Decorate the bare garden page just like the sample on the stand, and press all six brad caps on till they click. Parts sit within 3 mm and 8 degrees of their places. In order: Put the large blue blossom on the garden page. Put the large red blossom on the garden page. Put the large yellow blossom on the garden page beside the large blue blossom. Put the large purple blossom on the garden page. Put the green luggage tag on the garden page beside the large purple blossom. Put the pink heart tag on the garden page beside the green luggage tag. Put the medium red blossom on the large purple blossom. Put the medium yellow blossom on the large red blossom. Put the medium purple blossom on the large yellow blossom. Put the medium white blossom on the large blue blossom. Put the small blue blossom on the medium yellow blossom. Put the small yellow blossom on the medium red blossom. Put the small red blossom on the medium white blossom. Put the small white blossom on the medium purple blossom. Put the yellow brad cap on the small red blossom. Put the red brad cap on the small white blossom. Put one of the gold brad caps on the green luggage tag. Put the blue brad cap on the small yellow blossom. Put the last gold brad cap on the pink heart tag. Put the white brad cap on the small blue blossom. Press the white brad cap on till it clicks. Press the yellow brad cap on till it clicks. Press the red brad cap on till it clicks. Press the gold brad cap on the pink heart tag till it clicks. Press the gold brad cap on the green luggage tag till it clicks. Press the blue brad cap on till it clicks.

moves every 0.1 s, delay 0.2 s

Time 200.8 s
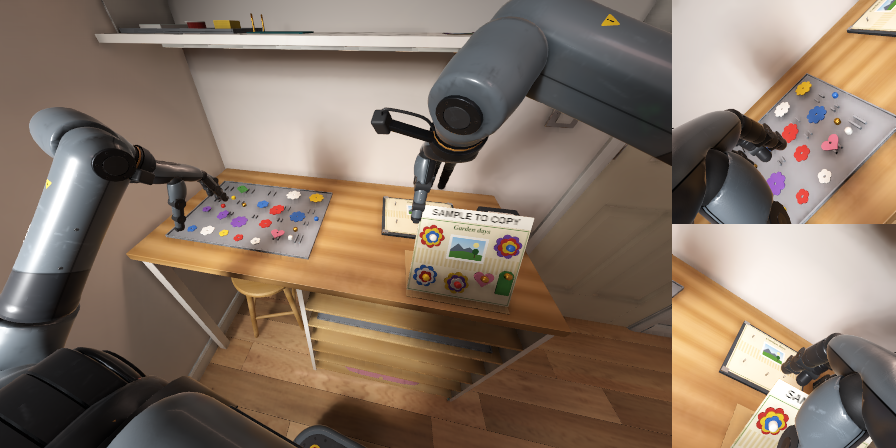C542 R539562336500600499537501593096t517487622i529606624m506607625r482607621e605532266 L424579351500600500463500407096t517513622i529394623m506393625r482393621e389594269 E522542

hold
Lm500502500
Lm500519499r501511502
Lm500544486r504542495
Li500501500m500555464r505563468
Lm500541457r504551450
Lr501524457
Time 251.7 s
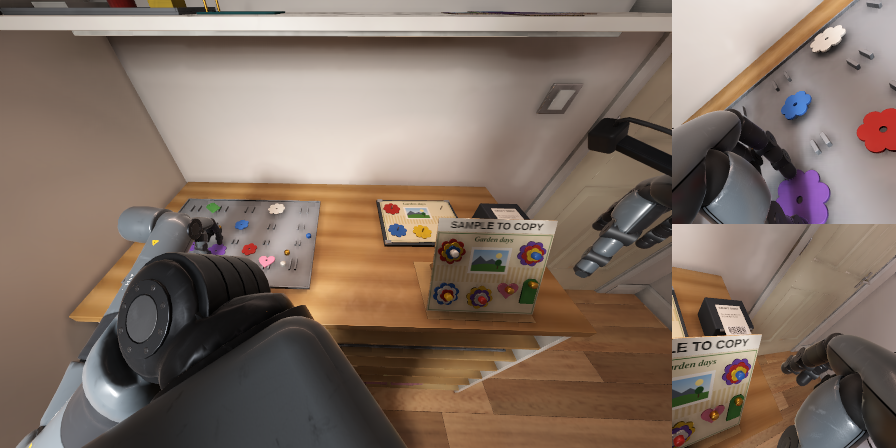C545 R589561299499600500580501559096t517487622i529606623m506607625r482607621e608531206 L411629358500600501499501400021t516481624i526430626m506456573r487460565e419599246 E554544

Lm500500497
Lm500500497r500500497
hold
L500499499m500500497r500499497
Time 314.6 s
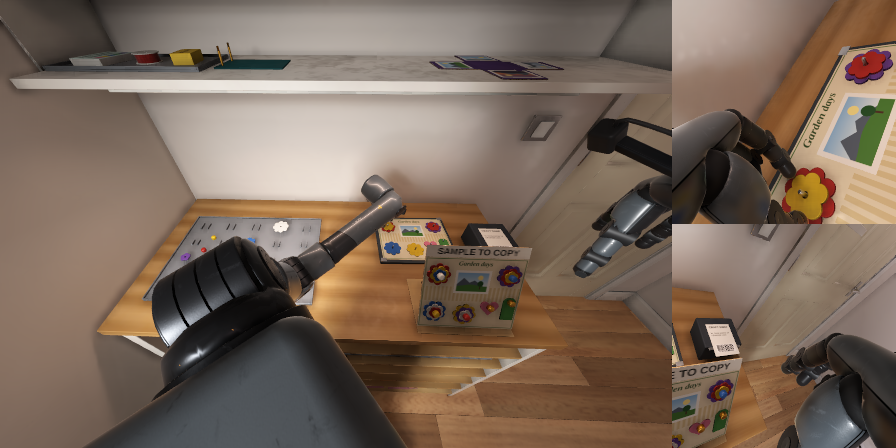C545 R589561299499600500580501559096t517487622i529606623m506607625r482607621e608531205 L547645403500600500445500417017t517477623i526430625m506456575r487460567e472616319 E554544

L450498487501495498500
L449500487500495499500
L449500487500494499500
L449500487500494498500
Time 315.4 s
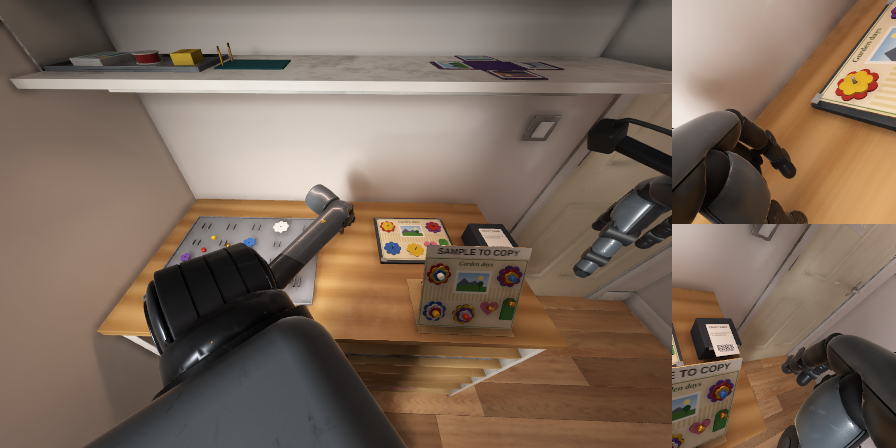C545 R589561299499600500580501559096t517487622i529606623m506607625r482607621e608531205 L506643392506600503458505410017t517477623i526430625m506456575r487460567e443620297 E554544

L449500486500495498500
L449500486500495498500
L450499487501495499500
L449500486501494499500
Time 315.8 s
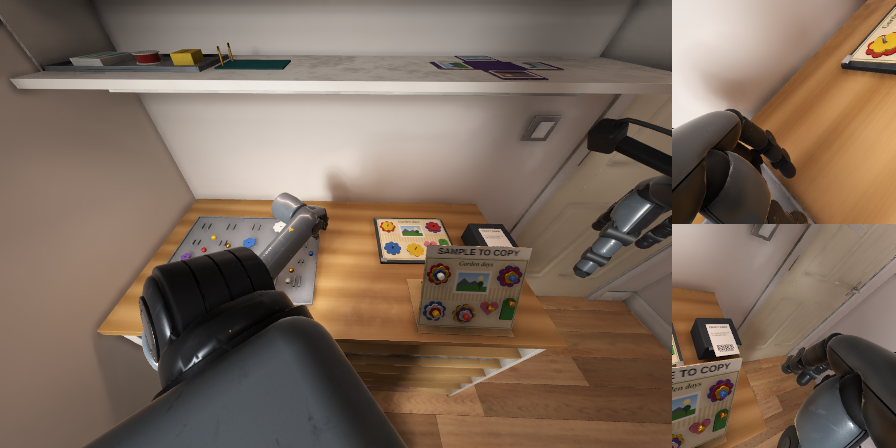C545 R589561299499600500580501559096t517487622i529606623m506607625r482607621e608531205 L484643386508600504465507406017t517477623i526430625m506456575r487460567e432617282 E554544

L450500486500494498500
L450499486500495498500
L450499486501495499500
L448500485501494499500
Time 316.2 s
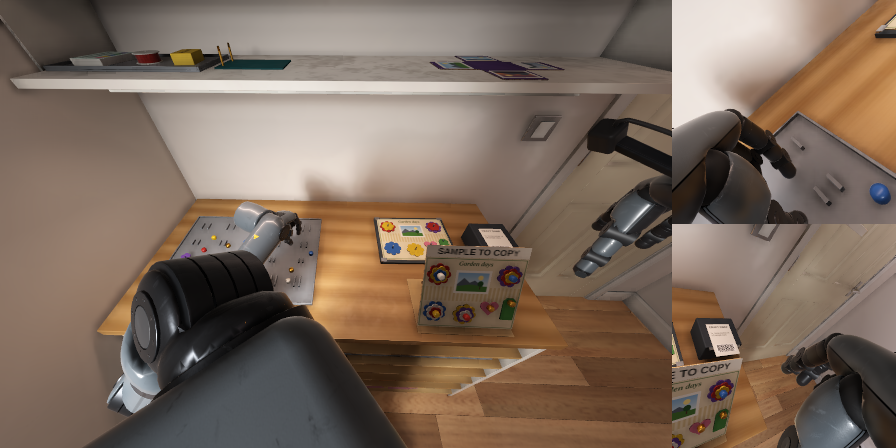C545 R589561299499600500580501559096t517487622i529606623m506607625r482607621e608531205 L462643380511599506473509404017t517477623i526430625m506456575r487460567e425612269 E554544

L449500485500494498500
L450500486500495498500
L450500486501495499500
L450500485501494499500
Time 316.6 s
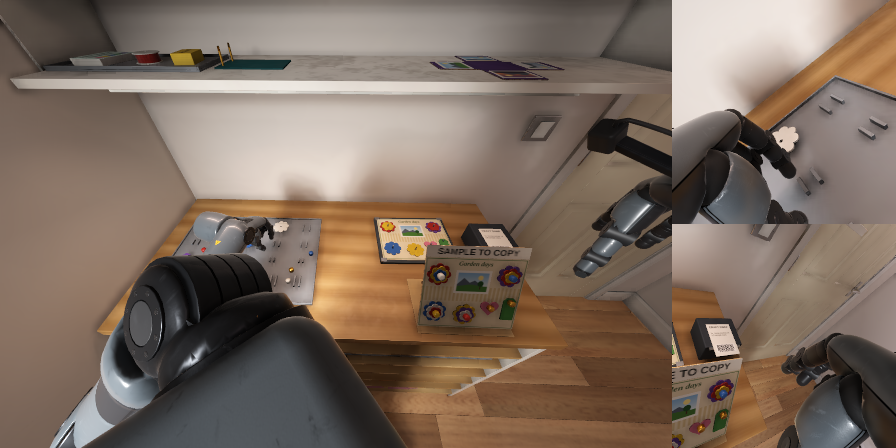C545 R589561299499600500580501559096t517487622i529606623m506607625r482607621e608531205 L440643374513599508481510402017t517477623i526430625m506456575r487460567e420606257 E554544

L450499485501495498500
L449499486501495498500
L450500486500495498500
L452500486500494498500
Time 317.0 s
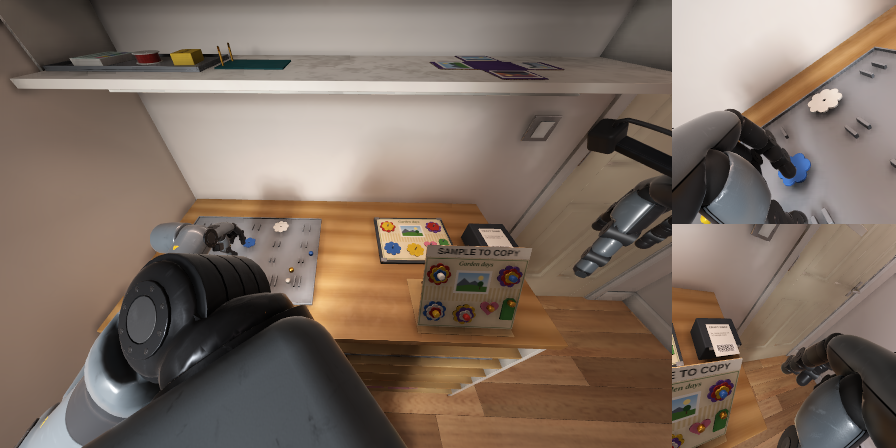C545 R589561299499600500580501559096t517487622i529606623m506607625r482607621e608531205 L418643368515598510489512401017t517477623i526430625m506456575r487460567e417599250 E554544

L453500486501495499500
L458502487501496499500
L467505490500496499500
L479505494
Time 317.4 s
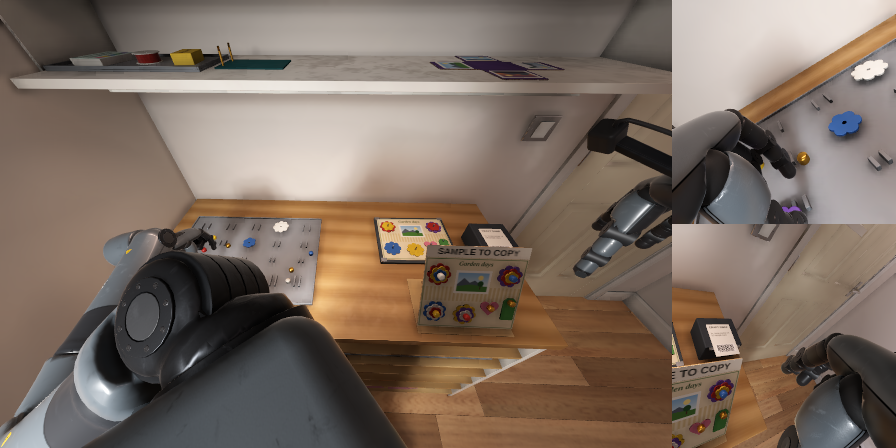C545 R589561299499600500580501559096t517487622i529606623m506607625r482607621e608531205 L397643362517598512497513401017t517477623i526430625m506456575r487460567e414593247 E554544

L491503497500499500500
hold
hold
hold
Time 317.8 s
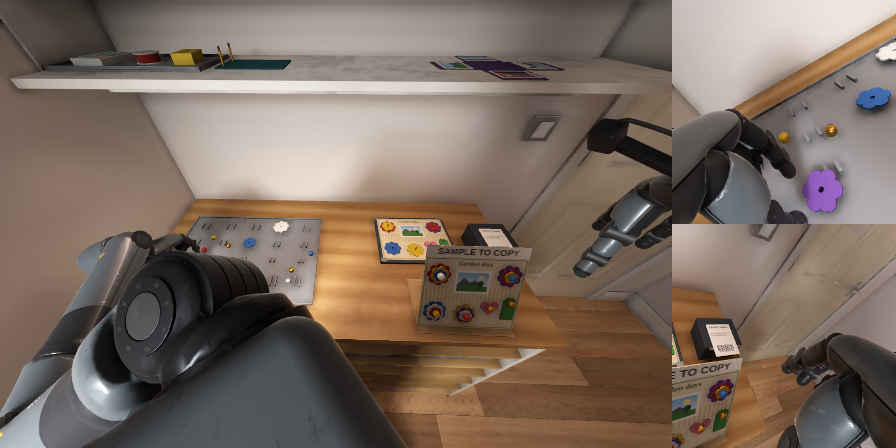C545 R589561299499600500580501559096t517487622i529606623m506607625r482607621e609531205 L387645360518598513501513401017t517477623i526430625m506456575r487460567e413592248 E554544

L505505503498494499500e505507500
L510510506496488497500
L512512507497487497500
L509512505498489498500
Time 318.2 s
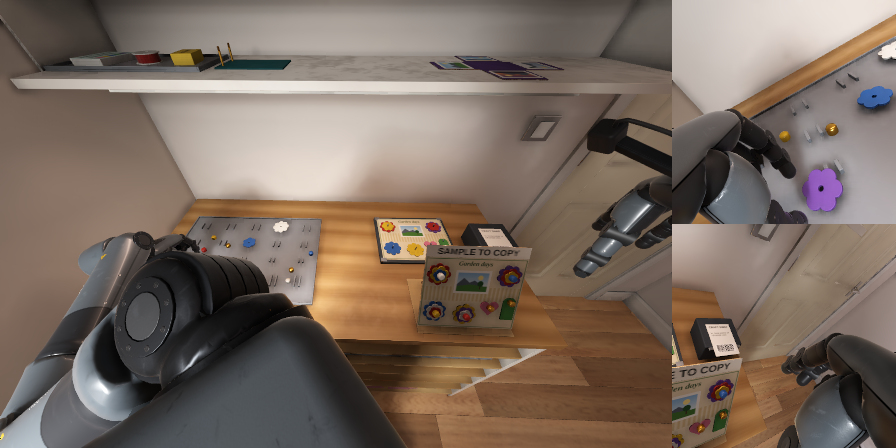C545 R589561299499600500580501559096t517487622i529606623m506607625r482607621e609531206 L387646360518598512505512401017t517477623i526430625m506456575r487460567e414594248 E554544

L506511503499494499500
L502508501499498500500
L501504500
L501502500
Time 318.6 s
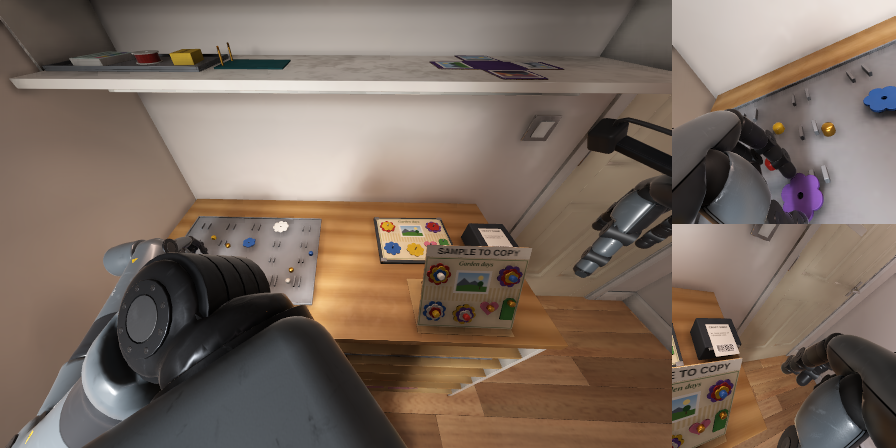C545 R589561299499600500580501559096t517487622i529606623m506607625r482607621e608531205 L391651362519597512520508402017t517477623i526430625m506456575r487460567e417598248 E554544

R500500500
hold
Lt500498501i500504500
Lt500496501i499506500
L500501500t500495500
Lt500494500i499507500
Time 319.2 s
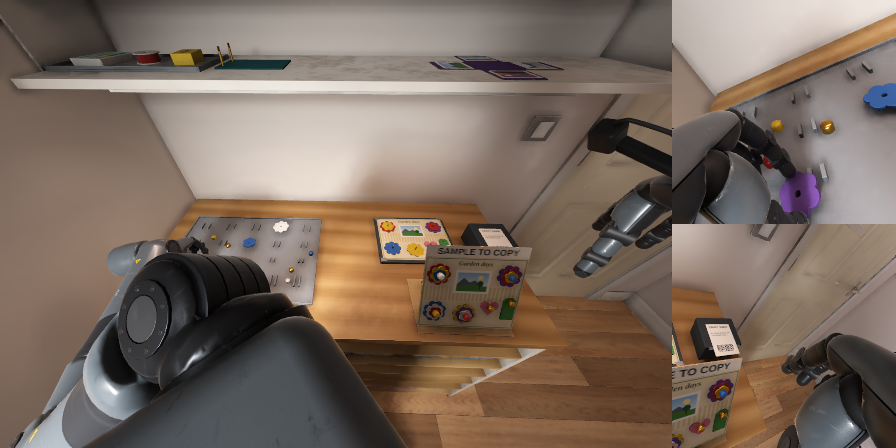C545 R589561299499600500580501559096t517487622i529606623m506607625r482607621e608531206 L391651363519597512521508402017t517477623i526430625m506456575r487460567e417599249 E554544

Lt501493499i500502499
hold
Lt501494500
Lt500497499i499506499
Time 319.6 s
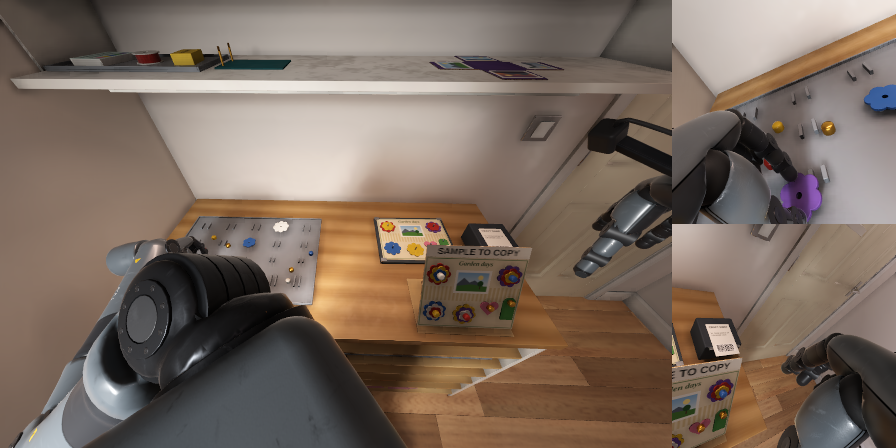C545 R589561299499600500580501559096t517487622i529606623m506607625r482607621e608531205 L391651363519597512521508402011t516473624i525434626m506456575r487460567e417599249 E554544

Lt501494498i499511498m500500498r500500498
Lt501492497i499512497m500500497r500500497
Lt501492498m500500497
Lm500500497r500500497
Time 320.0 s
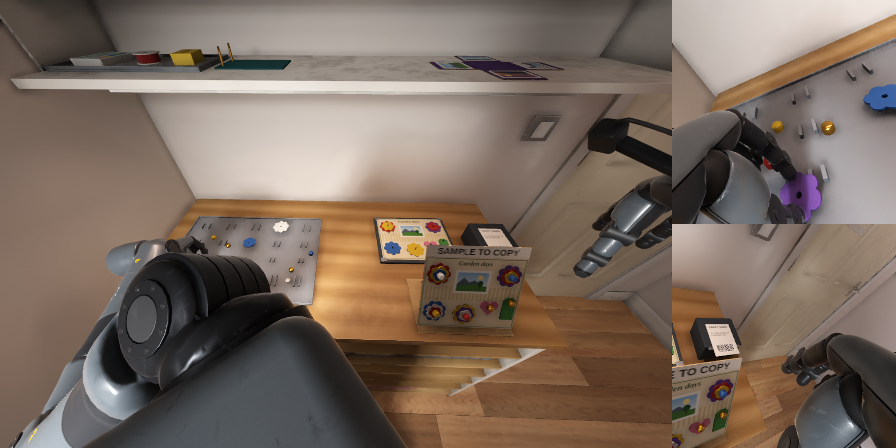C545 R589561299499600500580501559096t517487622i529606623m506607625r482607621e608531206 L391651363519597512521508402010t516471624i525433626m506456574r487460566e417599249 E554544

Lm500500497r500500497
hold
Lm500500497r500500497
hold
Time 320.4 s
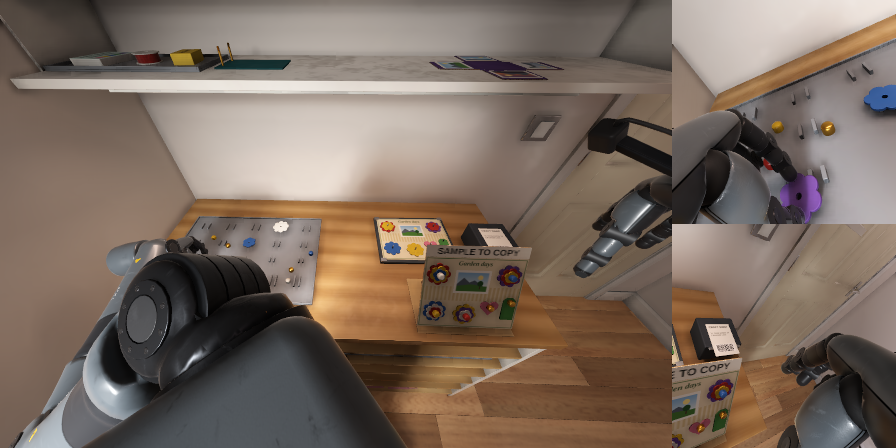C545 R589561299499600500580501559096t517487622i529606623m506607625r482607621e608531205 L391651363519597512521508402010t516472624i525434625m506456569r487459561e417599249 E554544

Lm500500497r500499497
L500500499
L500495499m500500497r500499498
L502487499500501500500
L508479500500503501500
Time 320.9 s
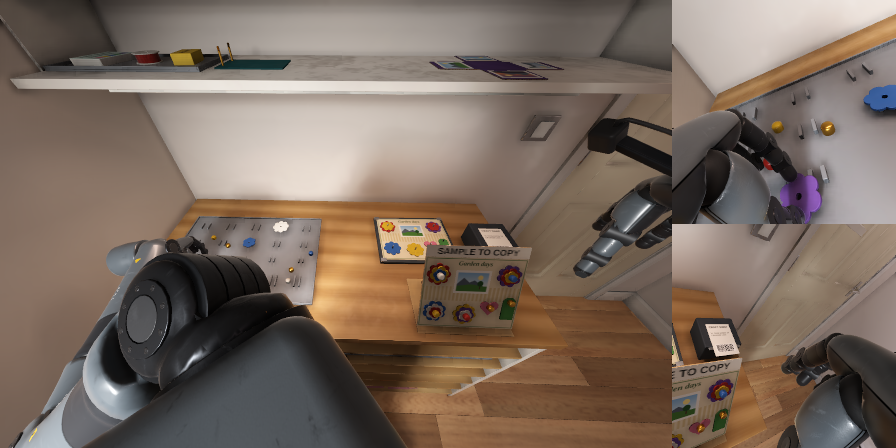C545 R589561299499600500580501559096t517487622i529606623m506607625r482607621e608531205 L391651363519597512521507402010t515472624i525434625m506456566r487459558e417598249 E554544

L522477502500507501500m500499499r500499499
L536480504501510501500
L547487506501512502500
L551495505500513502500
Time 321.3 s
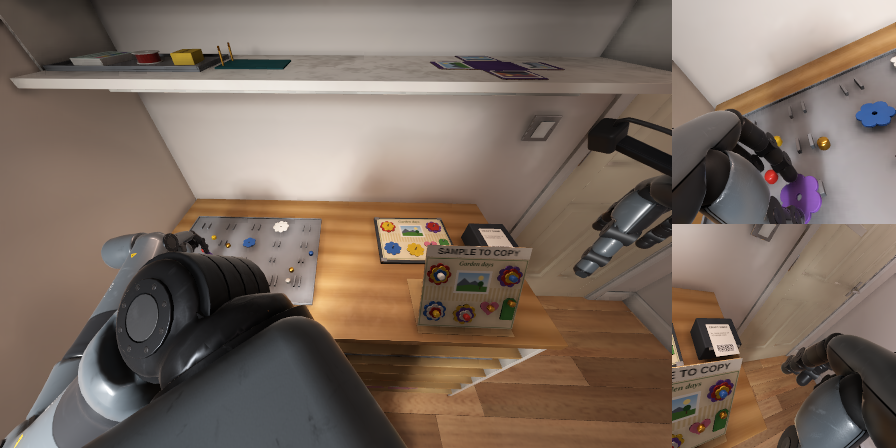C545 R589561299499600500580501559096t517487622i529606623m506607625r482607621e609531205 L396643362519598510516507402011t515473624i525434625m506456564r487458557e416596247 E554544

L552499505500513502500
L553500506500514502500
L553500506500514501500
L553500505501513501500
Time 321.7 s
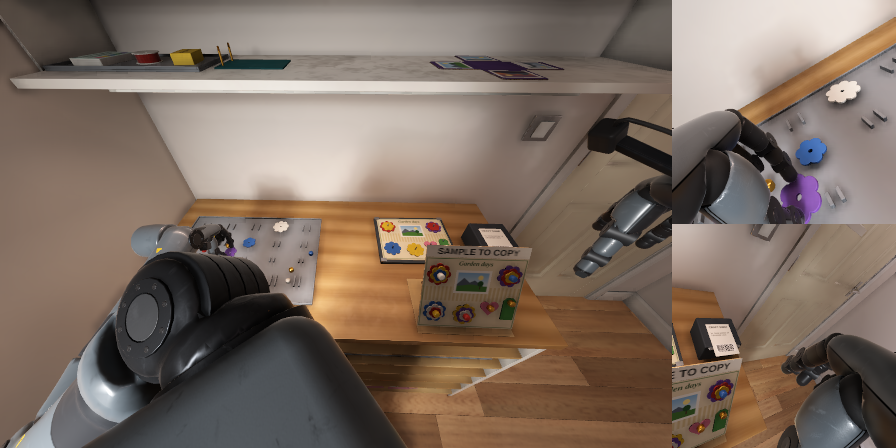C545 R589561299499600500580501559096t517487622i529606623m506607625r482607621e608531205 L418640364517598508497509400011t515473624i525434625m506455564r486457556e417597246 E554544

L554500505501513501500
L554500505500513502500
L554500505500513502500
L553500505500513501500
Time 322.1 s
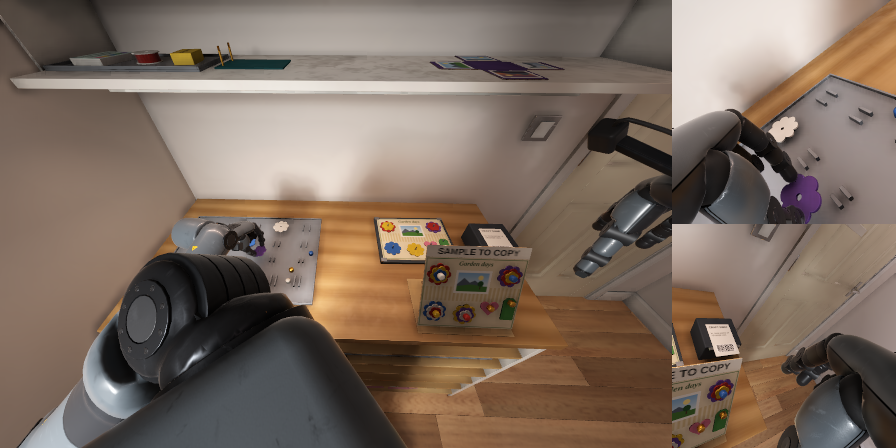C545 R589561299499600500580501559096t517487622i529606623m506607625r482607621e608531205 L441640366516599506476509403011t515473624i525434625m506455564r486457556e417600250 E554544

L553500505500514501500
L553501505501513502500
L553500505501513502500
L554500505500513501500
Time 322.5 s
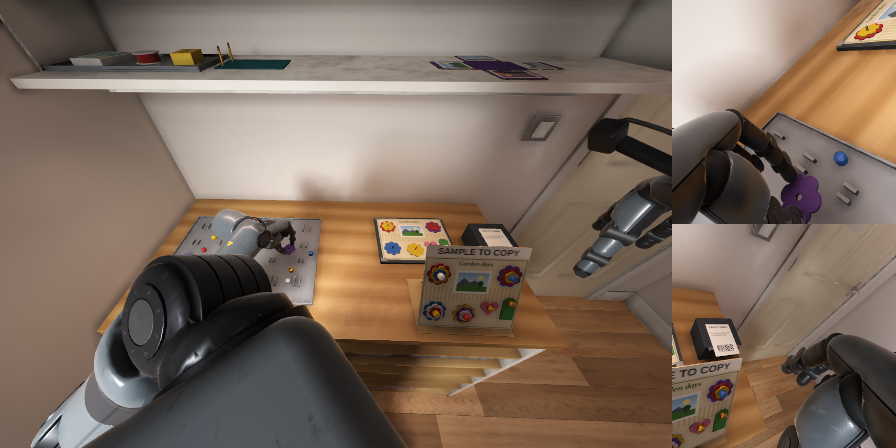C545 R589561299499600500580501559096t517487622i529606623m506607625r482607621e608531205 L464640368514599503457508410011t515473624i525434625m506455564r486457556e418604260 E554544

L553500505500513501500
L554500505501513502500
L554500504501513502500
L555500504500513501500
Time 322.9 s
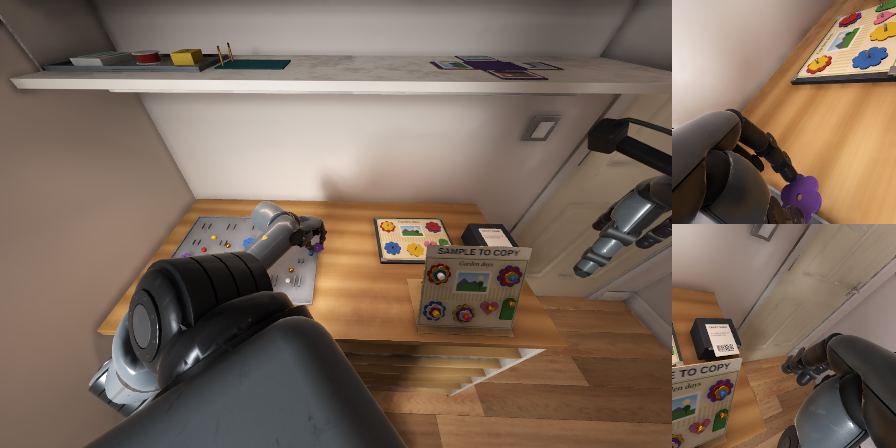C545 R589561299499600500580501559096t517487622i529606623m506607625r482607621e608531205 L488640370511599501440507420011t515473624i525434625m506455564r486457556e421609275 E554544

L554499504500513501500e523509539
L553499504501514501500e526507538
L554499504501514501500
L554500504500513501500
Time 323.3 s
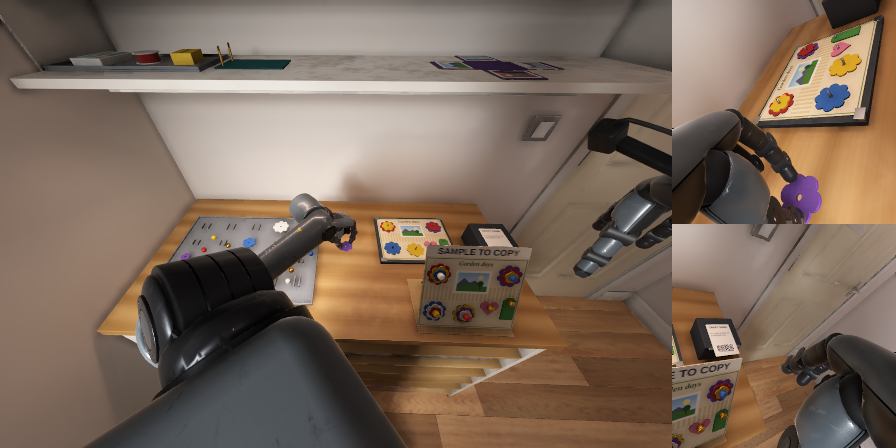C545 R589561299499600500580501559096t517487622i529606623m506607625r482607621e608531205 L511640371508600500425506434011t515473624i525434625m506455564r486457556e429613292 E554544

L555500503500513502500
L554499503501513502500
L554499503501513501500
L554500503501513501500
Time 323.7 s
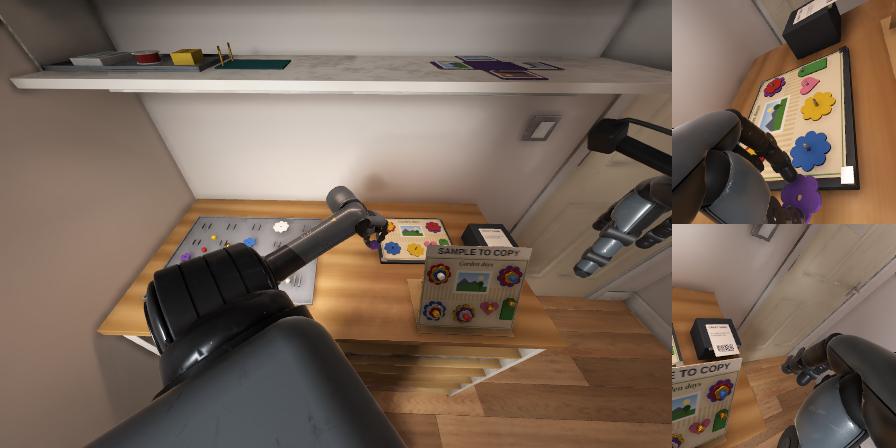C545 R589561299499600500580501559096t517487622i529606623m506607625r482607621e609531205 L535640373504600499413503451011t515473624i525434625m506455564r486457556e442614309 E554544

L551501503500513501500
L547503502500512501500
L536507501501509500500
L524509500501506500500
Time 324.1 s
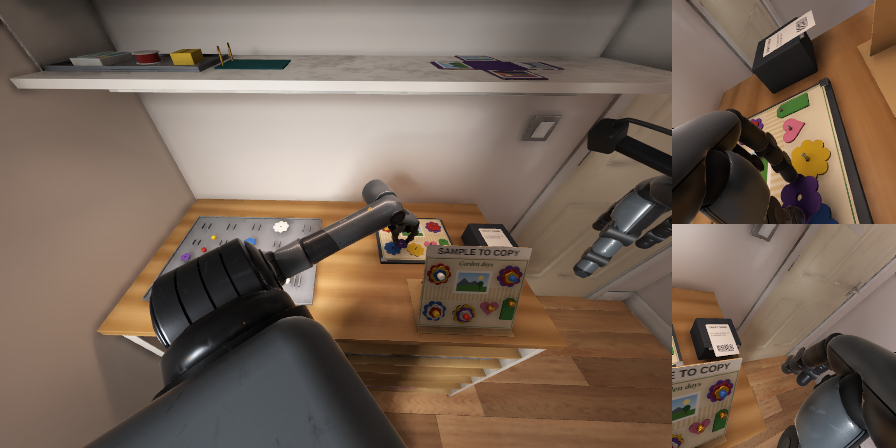C545 R589561299499600500580501559096t517487622i529606623m506607625r482607621e608531205 L557640375501600499405500469011t515473624i525434625m506455564r486457556e460612322 E554544

L512507500
hold
L500500499500500499500
hold
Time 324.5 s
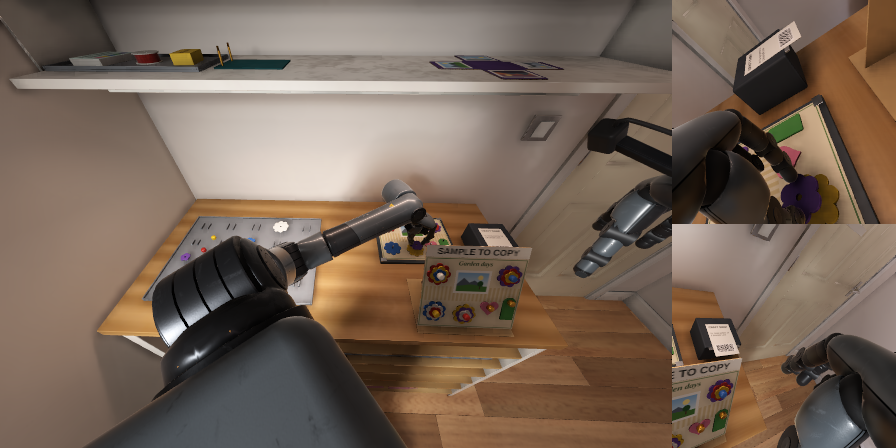C545 R589561299499600500580501559096t517487622i529606623m506607625r482607621e608531205 L569643376499600500402499478011t515473624i525434625m506455564r486457556e470610326 E554544

L500501500
L500502499504497499500
L499503498507495498500
L499502497
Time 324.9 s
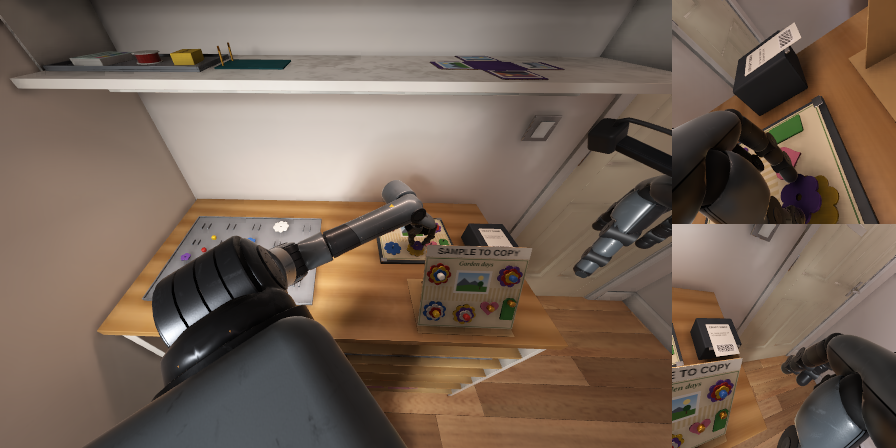C545 R589561299499600500580501559096t517487622i529606623m506607625r482607621e608531205 L569643376500600500402500478011t515473624i525434625m506455564r486457556e470610326 E554544

L500502499
L501503500
L500504500
L500503500
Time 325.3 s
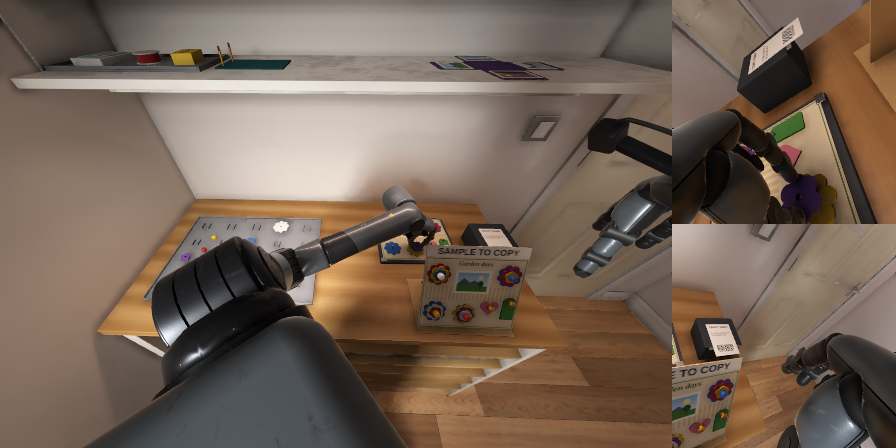C545 R589561299499600500580501559096t517487622i529606623m506607625r482607621e609531206 L569645375502600507404503474011t515473624i525434625m506455564r486457556e468612324 E554544

hold
hold
L500502499
L500504500
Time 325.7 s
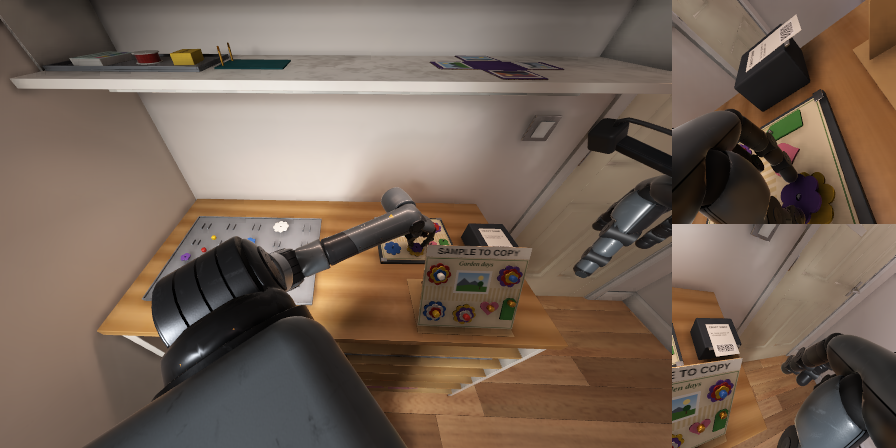C545 R589561299499600500580501559096t517487622i529606623m506607625r482607621e608531205 L569646375502600506403503474011t515473624i525434625m506455564r486457556e468612323 E554544

L500506500
L500505500
L500503499
hold
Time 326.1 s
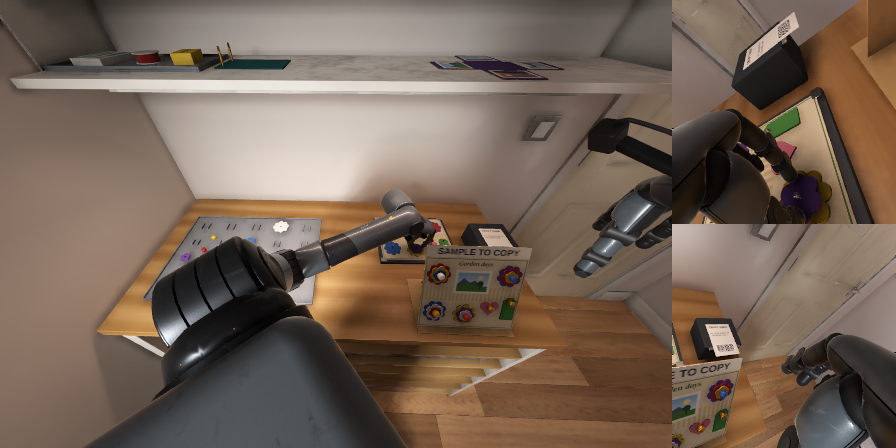C545 R589561299499600500580501559096t517487622i529606623m506607625r482607621e608531205 L569648375502600506403503474011t515473624i525434625m506455564r486457556e468612323 E554544

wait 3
Lt502492498i499509498m500500501r500500501
Lt502497499i500504499m500501505r500501504
Lt502503500i500498500m500502508r500502508
Lt501504500i500496500m500500506r500500507
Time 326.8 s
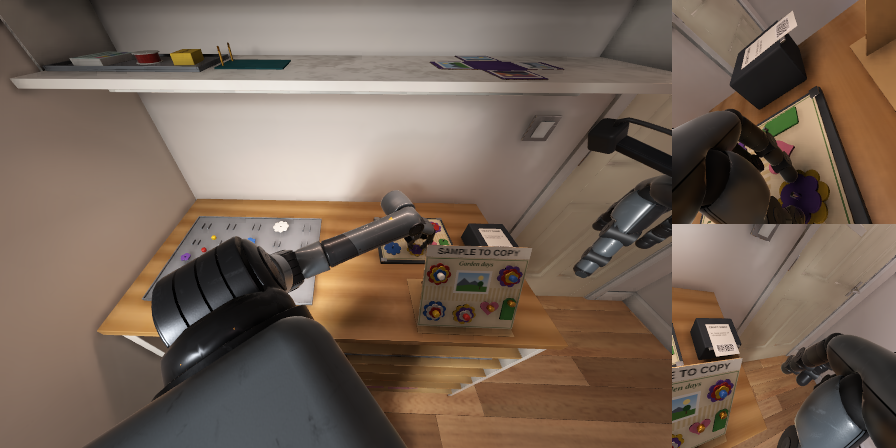C545 R589561299499600500580501559096t517487622i529606623m506607625r482607621e608531205 L569648375502600506403503474011t515473624i525435625m506455564r486457557e468613323 E554544

Lt501505500i500495500m500500506r500501506
Lm500500504
Lt501503500i500499500m500500503
Lt501502500
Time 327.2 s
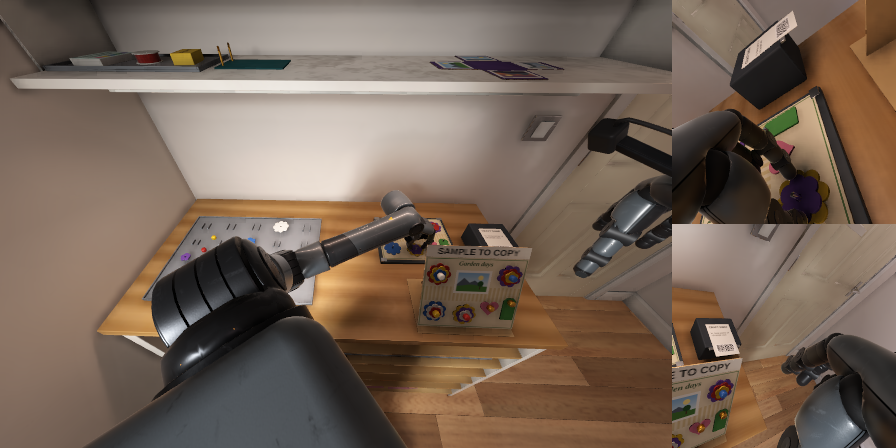C545 R589561299499600500580501559096t517487622i529606623m506607625r482607621e608531205 L569648375502600506403503474016t516476623i526431625m506456573r487459566e468613323 E554544

L500499500
L500496500
L495491500500499500500t500499500
L486488498
L473489496500497500500t499499500
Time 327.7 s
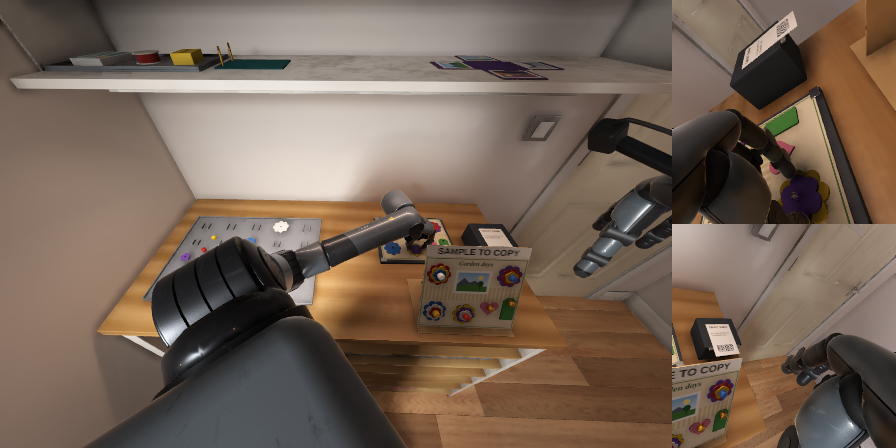C545 R589561299499600500580501559096t517487622i529606623m506607625r482607621e608531205 L569647375502600506403503474019t517478623i526430625m506456575r487460566e468612323 E554544

L460493494500495500500
L451496492500494500500e460504480
L448498492499494500500e459503476
L447500491499494501500
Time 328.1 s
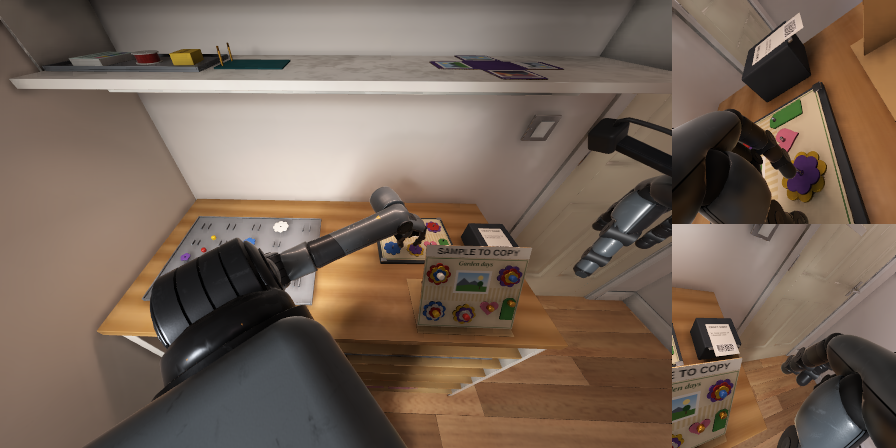C545 R589561299499600500580501559096t517487622i529606623m506607625r482607621e608531205 L558643373502600507405504470018t517477623i526430625m506456575r487460566e458613320 E554544

L446501491499493501500
L446500491499493500500
L446500491499494500500
L446500491499494501500
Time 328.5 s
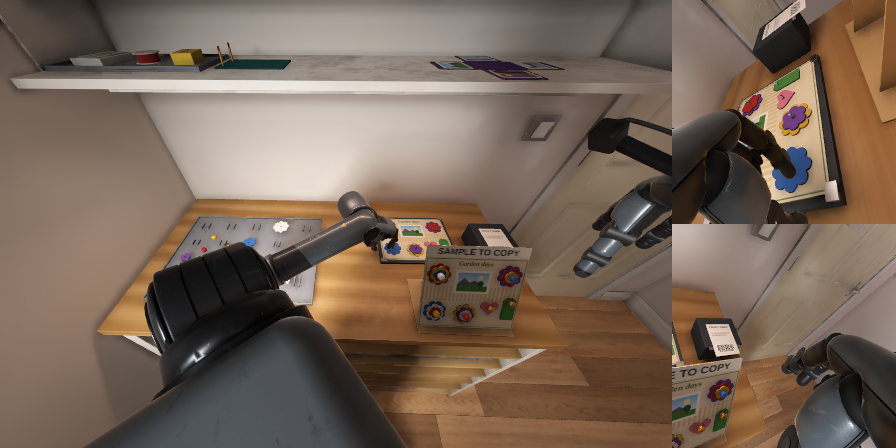C545 R589561299499600500580501559096t517487622i529606623m506607625r482607621e608531205 L535643369501600506408503461018t517477623i526430625m506456575r487460566e439613308 E554544

L447500491499493501500
L447500491499493501500
L447500491500494501500
L447500490500494500500
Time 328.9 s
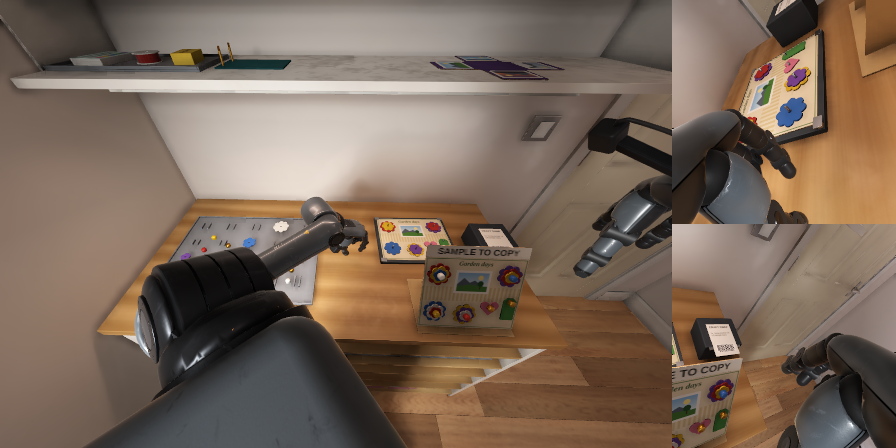C545 R589561299499600500580501559096t517487622i529606623m506607625r482607621e609531205 L512643365501600505412503452018t517477623i526430625m506456575r487460566e423609293 E554544

L447500490499494500500e482483460
L447500491499493501500
L447500491499493501500
L447500490499494500500e495487463
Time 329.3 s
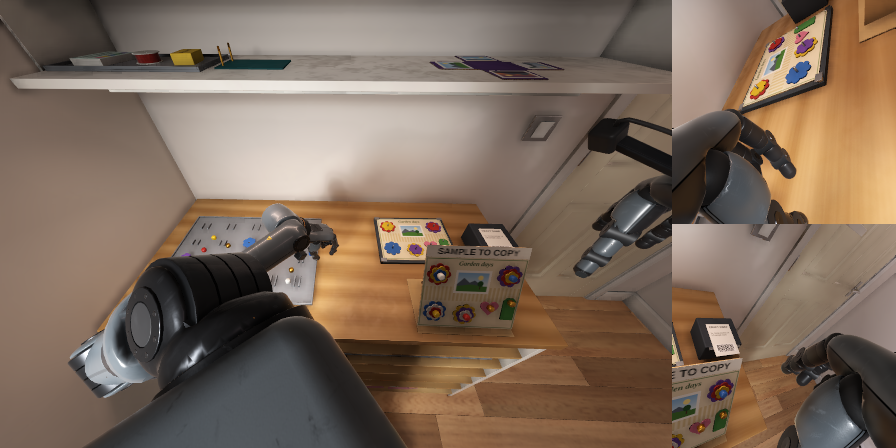C545 R589561299499600500580501559096t517487622i529606623m506607625r482607621e609531205 L489643361501600504417503444018t517477623i526430625m506456575r487460566e413601276 E554544

L447500490499494500500e509501460
L447501490499493500500e519510463
L447501489499494501500e515504470
L448501489499494501500e508497476
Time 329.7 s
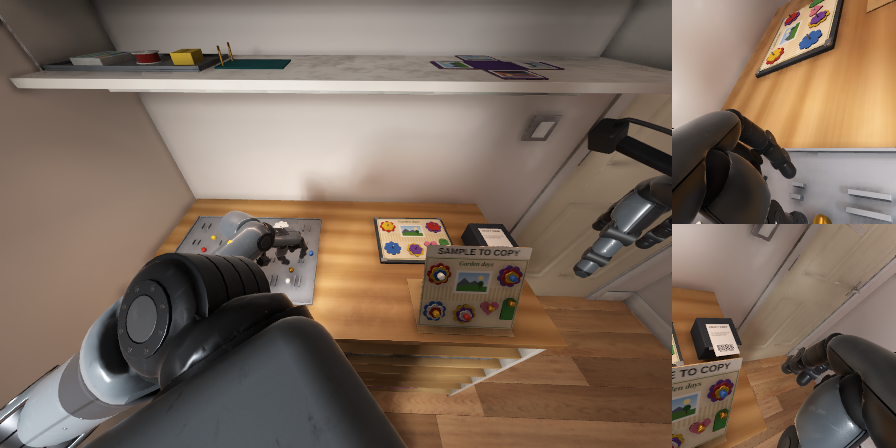C545 R589561299499600500580501559096t517487622i529606623m506607625r482607621e609531205 L466643357501600503423503436018t517477623i526430625m506456575r487460566e412596258 E554544

L447500490499494500500e502492481
L448500490499494500500
L447500490499493500500
L447500490499493500500e499492490
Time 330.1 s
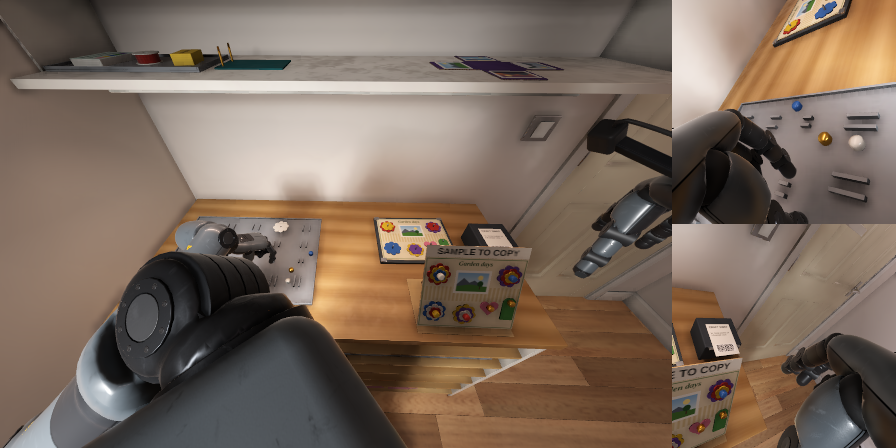C545 R589561299499600500580501559096t517487622i529606623m506607625r482607621e608531205 L442643353500600503430502429018t517477623i526430625m506456575r487460566e416596247 E554544

L448499490499494501500e505503495
L448500490499494501500e506506498
L449501490499493500500e506509502
L449501489499493500500e502506504
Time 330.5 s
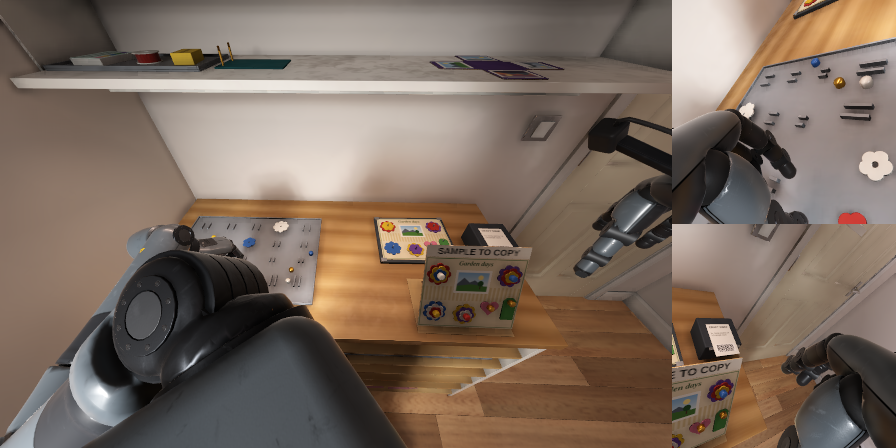C545 R589561299499600500580501559096t517487622i529606623m506607625r482607621e608531205 L419643348500600502437501422018t517477623i526430625m506456575r487460566e416593243 E554544

L450501490499494500500e497501506
L455502491499495500500e499505510
L465506493500496500500e501507510
L478506496500497501500e500503506
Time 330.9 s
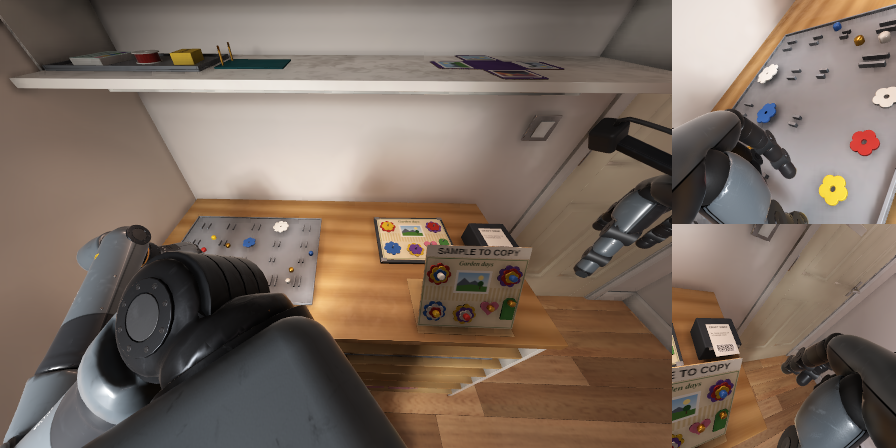C545 R589561299499600500580501559096t517487622i529606623m506607625r482607621e608531205 L396643344500600500445501417018t517477623i526430625m506456575r487460566e417595244 E554544

L491502498
hold
hold
hold
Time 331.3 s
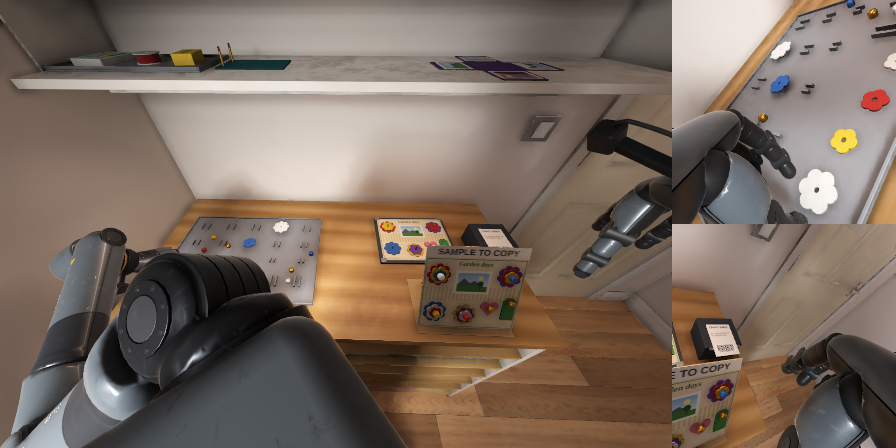C545 R589561299499600500580501559096t517487622i529606623m506607625r482607621e609531205 L386645342500600500448500414018t517477623i526430625m506456575r487460566e417598247 E554544

L505507502500503500500
L509513503500505500500
L508515502500505500500
L505513501500503500500
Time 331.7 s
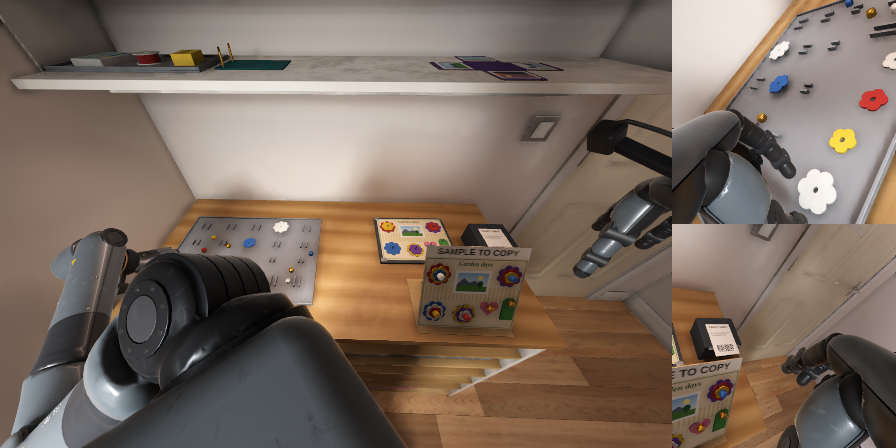C545 R589561299499600500580501559096t517487622i529606623m506607625r482607621e608531205 L386646343500600500447500415018t517477623i526430625m506456575r487460566e417598247 E554544

L503510501500502500500
L501507500
hold
hold
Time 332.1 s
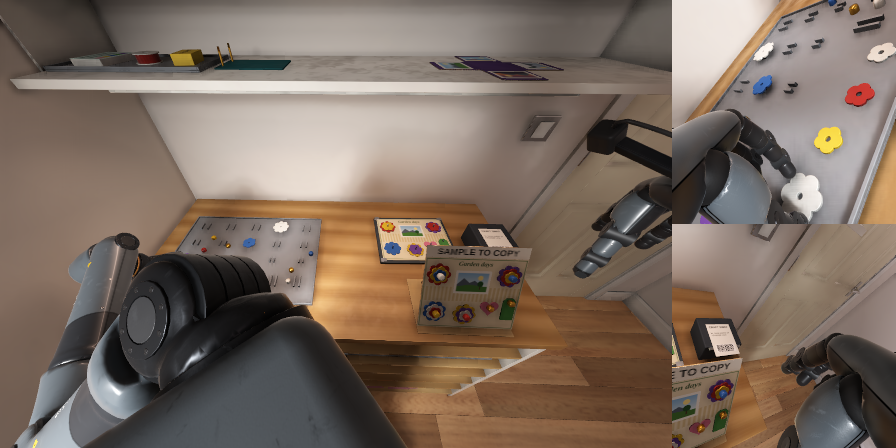C545 R589561299499600500580501559096t517487622i529606623m506607625r482607621e608531205 L389652343500600500443500418018t517477623i526430625m506456575r487460566e418599249 E554544

hold
Lt501498500i500503500
Lt500495500i499505500
Li499506500
Li499507500
Lt500496500i499508499
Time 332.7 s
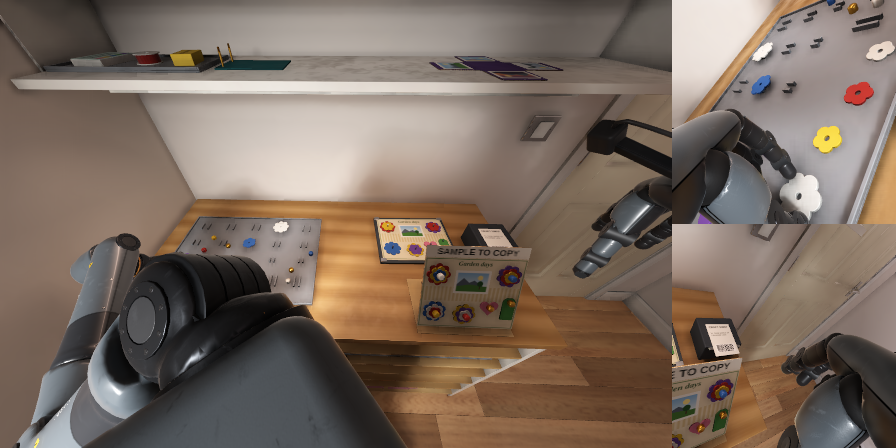C545 R589561299499600500580501559096t517487622i529606623m506607625r482607621e608531205 L389652344500600501442501418016t517476623i525432625m506456575r487460566e418600249 E554544

Lt500501500i499509499
Li499509499
Lt501497499i500506498
Lt501492499i499508497m500500498r500500498
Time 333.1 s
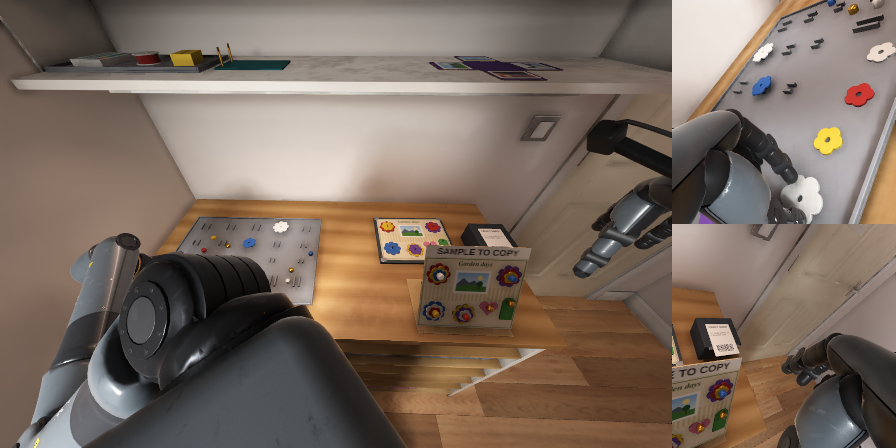C545 R589561299499600500580501559096t517487622i529606623m506607625r482607621e608531205 L389652344500600501442501418012t516474624i525436626m506456575r487460566e418600249 E554544

Lt501490498i499509496m500500497r500500497
Lt501490498m500500497
L499500499i499510497m500500497r500500497
L499496499m500500497r500500497
L501487500m500500497
